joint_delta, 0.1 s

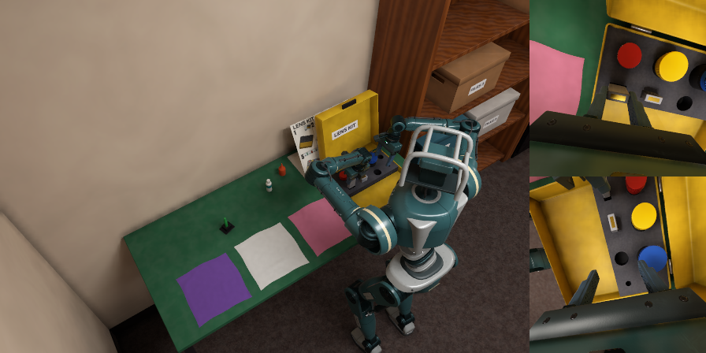R joints 80 58 -81 110 94 -80 -38, 434 -205 144, 1 25 -97, 100 -1 0, 70. L joints 99 6 -112 95 86 -69 91, 440 -31 97, 20 2 -98, 2 -100 -2, 35. Torso joints 431. Base. Camera -547 932 1764, 57 -29 -77, -52 -85 -7

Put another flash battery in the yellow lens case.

L496496499497497501502466 B500500500
